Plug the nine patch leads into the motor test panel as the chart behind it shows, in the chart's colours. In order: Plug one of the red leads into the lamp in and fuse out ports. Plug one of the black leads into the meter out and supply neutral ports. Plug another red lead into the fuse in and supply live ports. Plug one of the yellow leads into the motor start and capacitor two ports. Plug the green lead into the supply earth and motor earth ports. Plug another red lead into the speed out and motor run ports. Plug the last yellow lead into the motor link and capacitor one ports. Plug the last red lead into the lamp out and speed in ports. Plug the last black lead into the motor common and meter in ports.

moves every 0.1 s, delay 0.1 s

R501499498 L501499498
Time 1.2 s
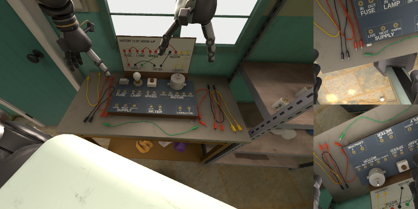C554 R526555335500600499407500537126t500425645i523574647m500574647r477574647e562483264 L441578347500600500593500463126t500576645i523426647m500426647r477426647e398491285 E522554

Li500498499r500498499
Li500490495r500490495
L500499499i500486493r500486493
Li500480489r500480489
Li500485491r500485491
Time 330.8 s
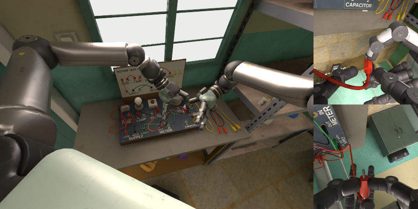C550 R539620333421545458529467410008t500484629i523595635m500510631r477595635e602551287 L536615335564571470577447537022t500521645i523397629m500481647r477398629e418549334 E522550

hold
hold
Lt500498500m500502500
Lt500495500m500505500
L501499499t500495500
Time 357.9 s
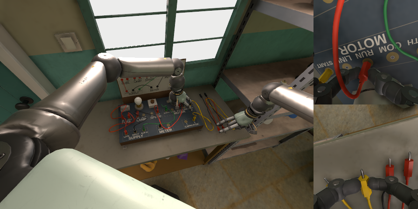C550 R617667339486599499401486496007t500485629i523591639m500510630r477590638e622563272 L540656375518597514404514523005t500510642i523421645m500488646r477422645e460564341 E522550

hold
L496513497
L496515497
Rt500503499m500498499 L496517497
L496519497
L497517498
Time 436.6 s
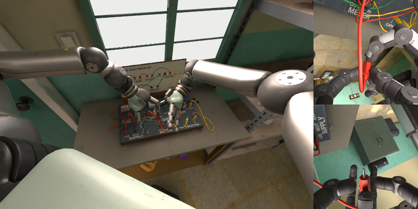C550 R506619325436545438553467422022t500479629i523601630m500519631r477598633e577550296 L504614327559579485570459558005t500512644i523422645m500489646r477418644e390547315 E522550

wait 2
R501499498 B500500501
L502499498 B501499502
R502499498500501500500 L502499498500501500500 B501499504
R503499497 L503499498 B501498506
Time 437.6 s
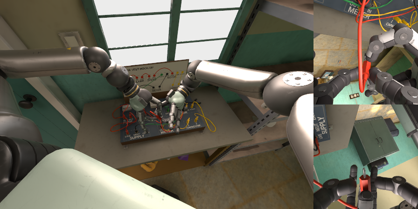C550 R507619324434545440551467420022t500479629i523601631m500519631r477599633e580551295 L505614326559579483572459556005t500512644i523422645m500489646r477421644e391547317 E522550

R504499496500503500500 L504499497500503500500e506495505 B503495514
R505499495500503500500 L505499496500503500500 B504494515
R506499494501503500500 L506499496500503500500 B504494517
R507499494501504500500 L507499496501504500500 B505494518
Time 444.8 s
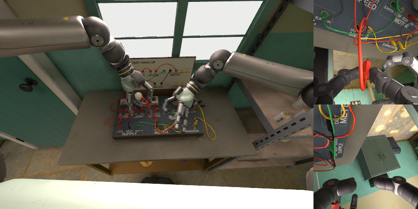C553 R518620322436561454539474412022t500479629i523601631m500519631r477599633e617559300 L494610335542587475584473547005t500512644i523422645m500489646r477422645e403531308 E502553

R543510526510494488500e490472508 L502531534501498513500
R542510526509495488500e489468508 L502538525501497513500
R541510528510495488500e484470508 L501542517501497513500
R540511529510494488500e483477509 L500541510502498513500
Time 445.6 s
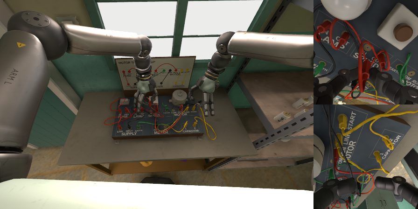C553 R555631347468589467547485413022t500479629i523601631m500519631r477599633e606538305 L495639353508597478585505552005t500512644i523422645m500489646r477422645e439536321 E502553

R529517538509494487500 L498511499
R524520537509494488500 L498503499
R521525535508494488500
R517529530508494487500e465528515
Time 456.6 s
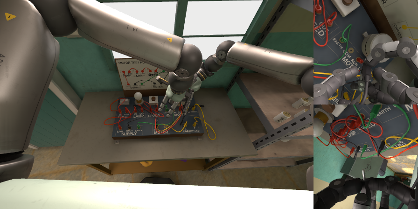C553 R526621348427560466565544438005t500487628i523584643m500510630r477583643e612553303 L528615346509588547558457569018t500519645i523399630m500483646r477397629e456519315 E502553

Lt500495500m500505500
Lt500500499m500505500
Lt500501500m500505500
Lt500499500m500501500
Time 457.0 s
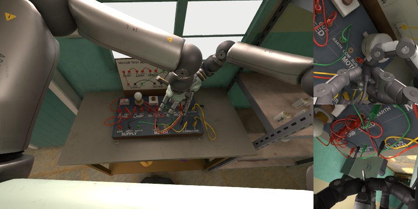C553 R526621348427560466565544438005t500487628i523584643m500510630r477583643e612553303 L528615346509588547558457569011t500517645i523399630m500488647r477397629e456519315 E502553

Lt500487495i500501500m500515493r500502501
Lt500476489i500503503m500529483r500504504
Lt500470484i500506505m500538474r500506505
Lt500472485i500506505r500506505
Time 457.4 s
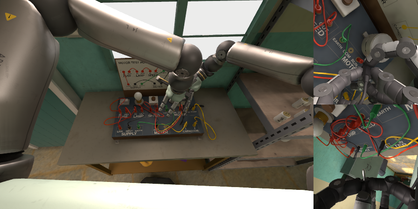C553 R526621348427560466565544438005t500487628i523584643m500510630r477583643e612553303 L528615346509588547558457569006t500514644i523402633m500490646r477400631e456519315 E502553

Li500506505m500538474r500506505
Li500506504r500506505
Lr500507505
Rt500512493i500504497m500480487 Li500503502r500505503
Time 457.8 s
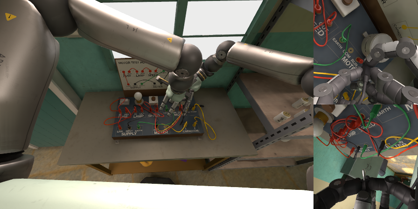C553 R526621348427560466565544438005t500487628i523584643m500510630r477583643e612553303 L528615346509588547558457569006t500513644i523410639m500490646r477407637e456519315 E502553

Rt500504498i500502499m500492496 Li500505503r500503502
Rt500499500i500501500m500499500 Lr500503502
Rm500500499 Lr500505503
Rm500500499 Li500503501r500503502
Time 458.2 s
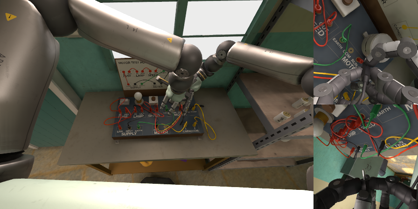C553 R526621348427560466565544438008t500485628i523584643m500511631r477583643e612553303 L528615346509588547558457569006t500513644i523414642m500490646r477412641e456519315 E502553

Rt500499500m500500499 L499498498
Rt500497500i500503498m500503499r500504498 Li500503501r500501500
Rt500492500i500508495m500507499r500509494 Li500504502r500500499
Rt500491500i500511493m500508499r500513491 Li500505502r500501500
Rt500495500i500509493m500505500r500513491 Lm500539473r500503502
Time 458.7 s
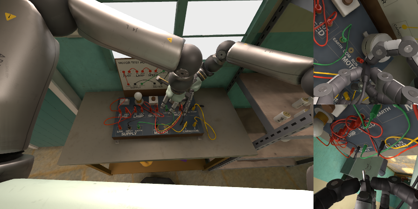C553 R526621348427560466565544438017t500481628i523589640m500516630r477588640e612553303 L528615346509588547558457569006t500513644i523419644m500490646r477415642e456519315 E502553

Rt500500501i500506496r500511492 Lr500506503
Rm500500501r500507494 Lr500504502
Ri500510492
Ri500506495r500502498 Lr500502500
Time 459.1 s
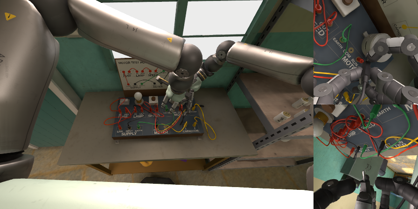C553 R526621348427560466565544438023t500478629i523595636m500520630r477600631e612553303 L528615346509588547558457569005t500513644i523422645m500490646r477420644e456519315 E502553

Ri500506495r500504496
Rr500504496
hold
hold
hold
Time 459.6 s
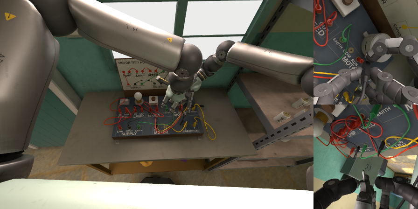C553 R526621348427560466565544438022t500479629i523602630m500520631r477599633e612553303 L528615346509588547558457569005t500513644i523422645m500490646r477422645e456519315 E502553

R498499498
hold
Rr500504496
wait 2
R507499506 L498492495
R516500514500501499500r500504496 L497486492
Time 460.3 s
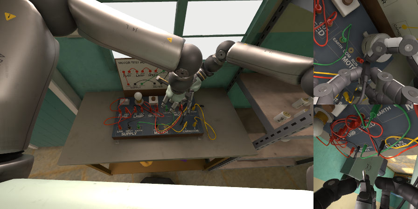C553 R526621348427560466565544438022t500479629i523602629m500520631r477598633e611553304 L528615345509588547558457569005t500513644i523422645m500490646r477422645e456518315 E502553

R522500519498504493500 L497483491
R526500519496507488500 L497486491
R533499518496508486500 L498491494
R539501514496509486500r500506494
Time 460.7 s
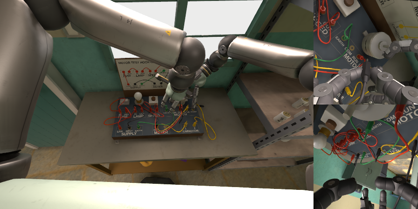C553 R537622356432566468565534432022t500479629i523602629m500519631r477598633e607547306 L528609342509588547558457569005t500513644i523422645m500490646r477422645e455515313 E502553

R543505511496510485500
R543511507496511485500r500504496
R540518506496511486500r500504496
R538524505496511486500
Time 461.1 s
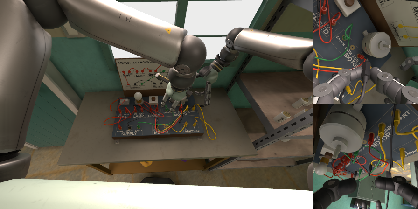C553 R554625361442577473560518422022t500479629i523602629m500519631r477599632e606543306 L528608342509588547558457569005t500513644i523422645m500490646r477422645e455515313 E502553

R533529504497511486500r500504496
R530533503498512486500
R524535502499512487500
R519535502499512487500
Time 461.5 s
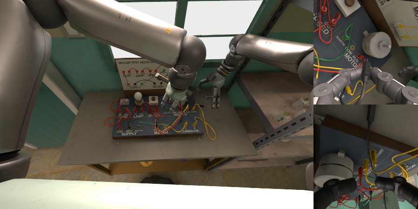C553 R569637364454586477548503412022t500479629i523602629m500519631r477598633e606547307 L528608342509588547558457569005t500513644i523422645m500490646r477422645e455515313 E502553

R512533501500513487500r500504496
R506530500500512488500
R502526499500507493500
R500521499
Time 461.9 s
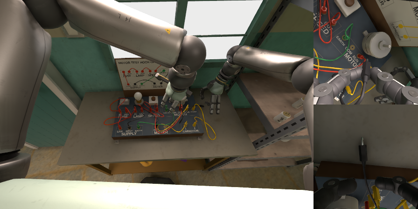C553 R576653365467593483530494405022t500479629i523602629m500519631r477598633e606554307 L527608342509588547558457569005t500513644i523422645m500490646r477422645e454515313 E502553

R500512499r500504496
hold
hold
R499498498
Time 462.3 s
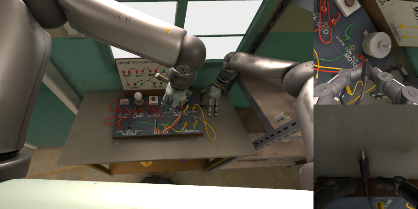C553 R576659365468593484529493404022t500479629i523602629m500519631r477598633e605557307 L528608342509588547558457569005t500513644i523422645m500490646r477422645e454515313 E502553

Rr500504496
hold
R500502498
R503507497500499499500
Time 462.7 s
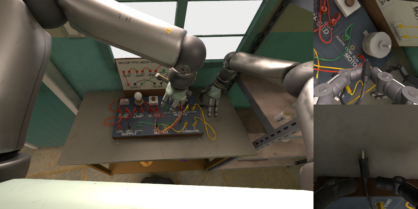C553 R577659365468593484529493404022t500479629i523602629m500519631r477597634e605557307 L528608342509588547558457569005t500513644i523422645m500490646r477422645e455515313 E502553

R503512497500498499500
R501513498r500504496
R499512498
R499509498
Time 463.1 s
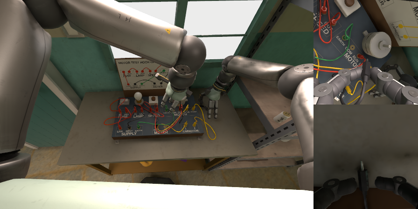C553 R578664364469594483530493405022t500479629i523602629m500519631r477597634e603560308 L528608342509588547558457569005t500513644i523422645m500490646r477422645e455515313 E502553

R499506499
Rr500504497
hold
Rt500502500m500498500r500505495
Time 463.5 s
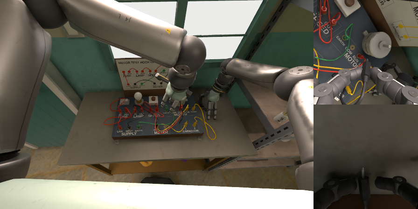C553 R578667365469594483530493405022t500479629i523602629m500519631r477598633e602562308 L528608342509588547558457569005t500513644i523422645m500490646r477422645e455515313 E502553

Rt500505500m500495500
Rm500495500
Rt500504500m500495500
Rt500503500m500495500
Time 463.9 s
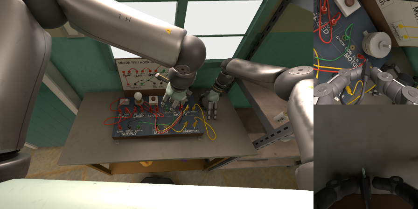C553 R578667365469594483530493405013t500483629i523602629m500515631r477598633e602562308 L528608342509588547558457569005t500513644i523422645m500490646r477422645e455515313 E502553

Rt500503500m500495500
Rt500499499m500499499
Rt500500498i500499500m500497497r500504497
Rt500502498i500496503m500494496r500501500
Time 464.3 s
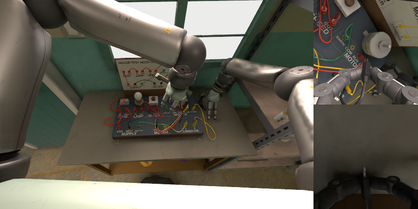C553 R578667365469594483530493405011t500484629i523602629m500513631r477598633e602562308 L528608342509588547558457569005t500513644i523422645m500490646r477422645e455515313 E502553

Rt500503498i500494505r500496503
Rt500504499i500494505r500492506
R499496498i500494505r500493505
R499493498i500494505r500496503
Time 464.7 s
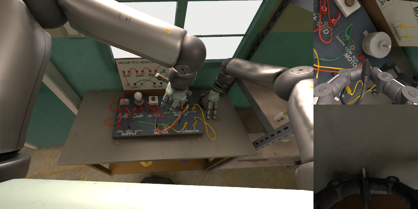C553 R578667365469594483530493405009t500484628i523596634m500511630r477592638e602562308 L528608342509588547558457569005t500513644i523422645m500490646r477422645e455515313 E502553

R499491498i500493505m500495498
R499490498i500493504r500501499
R499488498
R499488499t500504498i500495503m500494497
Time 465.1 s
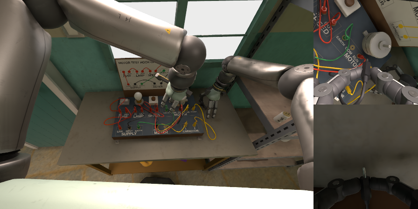C553 R578663364469594483530493405009t500485629i523588640m500512630r477588640e604560308 L528608342509588547558457569005t500513644i523422645m500490646r477422645e455515313 E502553

R499492498i500493504r500497502
R499496498
hold
hold
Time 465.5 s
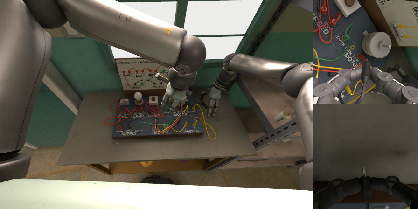C553 R578661365469594484530493405008t500485628i523581644m500512630r477586642e605558307 L528608342509588547558457569005t500513644i523422645m500490646r477422645e455515313 E502553

R497489498t500505498m500491496r500502499 L499494502497494496500
R496478497500499500500t500510494i500502498m500483490r500504497 L499489506494489493500
R493468495499493501500t500515490i500502499m500476483 L499487509492487491500
R491465490497487502500t500516490i500500499m500475482 L500489511492486491500
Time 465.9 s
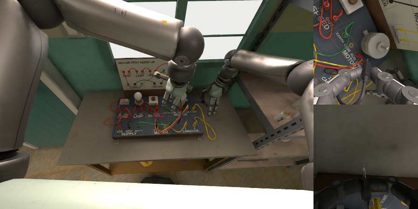C553 R576653364469593482534493406006t500486628i523581643m500510630r477587641e605553307 L528605345511590541545458579005t500513644i523422645m500490646r477422645e450516314 E502553

R487459485496484502500i500498501 L501495515492485492500
R485459479495484502500i500497501r500504498 L501503517492486492500
R482460473495484503500i500498501m500475482e494470500 L501513513492486493500
R480463468495484504500i500498501e496469497 L500522509492485493500
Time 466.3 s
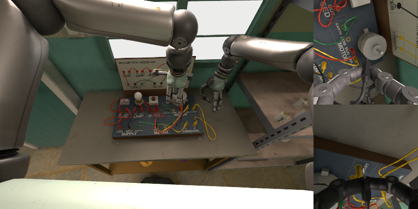C553 R570636355472591469556490418005t500487627i523579644m500510630r477587641e604541307 L529607351513594532521466592005t500513644i523422645m500490646r477422645e449521316 E502553

R478468464495484505500e498473496 L500527504492486493500e499521507
R476472461495484505500m500475481r500499500e497474495 L499529503492485493500e498523508
R476475459495484505500e498478495 L499529502492485494500
R476479458495484506500r500498501e498484496 L499530501491485495500
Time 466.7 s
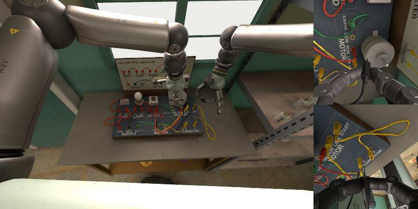C553 R562625342474587459572489432005t500487627i523578645m500510630r477588641e604531305 L529618353516596525500475597005t500513644i523422645m500490646r477422645e448528319 E502553

R476482458494485507500r500495503 L499529501491485495500
R478485461494485506500 L499527501492485495500
R480489465495485507500 L499525501492485495500
R482491469495485508500 L499524500491485496500
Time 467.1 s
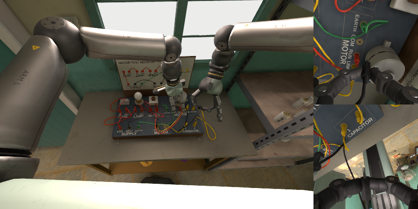C553 R553617325477581447587492451005t500487627i523578645m500510630r477583643e605525302 L529630354518597516476489597005t500513644i523422645m500490646r477422645e448539321 E502553

R485493474494486508500 L499521500490485496500
R489495481495487507500e484495507 L499518499491486497500
R493497489496492505500e487495505 L499519499495491498500
R497498495 L499520499
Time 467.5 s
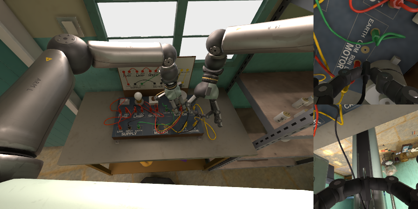C553 R548615315480575437595500470005t500487627i523578645m500510630r477582644e603524303 L529640354520598507456503590005t500513644i523422645m500490646r477422645e448548322 E502553

L499513499
hold
hold
hold
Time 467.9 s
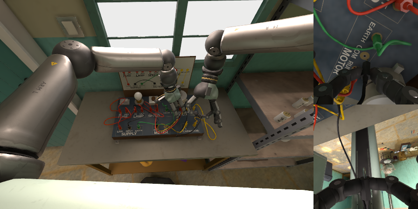C553 R548615315480574436595500470005t500487627i523578645m500510630r477582644e601523303 L529644354521598507455503589005t500513644i523422645m500490646r477422645e448552322 E502553

L499499499
hold
L500501498499500500500
L502504497497500501500
L502505497
L501502499
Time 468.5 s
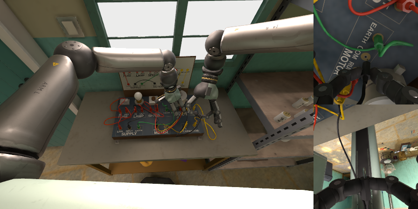C553 R548615315480574436595500470005t500487627i523578645m500510630r477582644e602523304 L530646353520598504456505589005t500513644i523422645m500490646r477422645e450553322 E502553

L500499499500500500500
hold
hold
hold
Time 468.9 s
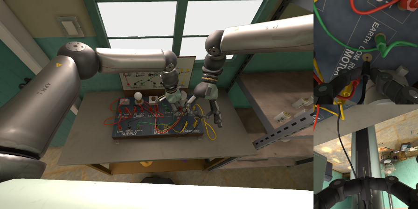C553 R548615315480574436595500470005t500487627i523578645m500510630r477582644e601523304 L530646353520598504456505589005t500513644i523422645m500490646r477422645e451553322 E502553

L499502499
Rt500514492m500474480 L499505499
L499507499
L499507499
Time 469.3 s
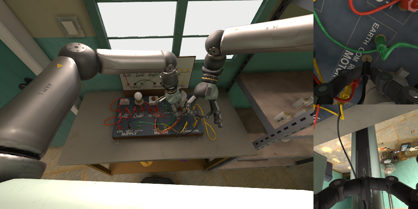C553 R548615315480574436595500470005t500487627i523578645m500510630r477582644e601523304 L530648354520598504456505589005t500513644i523422645m500490646r477422644e451553322 E502553

L499506498
L498508498
L498510498
L499510499
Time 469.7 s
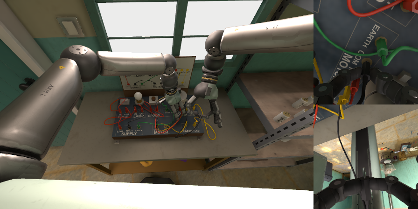C553 R548615315480574436595500470005t500487627i523578645m500510630r477582644e601523304 L530650354520598504455505589005t500512644i523422645m500489646r477422644e451555323 E502553

L498511499
L498513498
hold
L497512498
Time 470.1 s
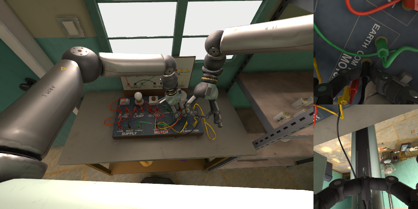C553 R548615315480574436595500470005t500487627i523578645m500510630r477582644e601523305 L530651354520598504456505589005t500512644i523422645m500489646r477422644e452556323 E502553

hold
hold
L498505498t500477488i500498499m500536478r500498500
L498502498t500489495i500489495m500520490r500488494
L498502498t500503500i500482490m500500499r500485492
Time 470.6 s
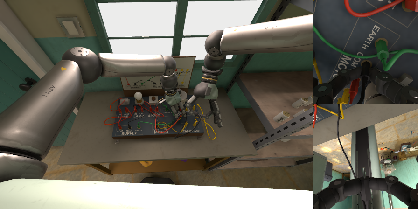C553 R548615315480574436595500470005t500487627i523578645m500510630r477582644e601523304 L530651354520598504456505589005t500512644i523421644m500489646r477420644e451556323 E502553

Lt500508501i500482489m500492501r500481487
Lt500509501i500485488m500491501r500486490
L498499499t500509501m500492501r500490492
L498489500t500504501m500497501
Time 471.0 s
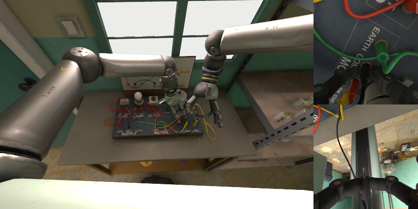C553 R548614315480574436595500470005t500487627i523578645m500510630r477582644e601523304 L530652353520598504455505589019t500519644i523402632m500482646r477401632e451556322 E502553

L497478502t500501500i500497498
L494468503t500499500i500499500m500501500
L491462502501501500500i500499500e491475500
L486456499504505499500
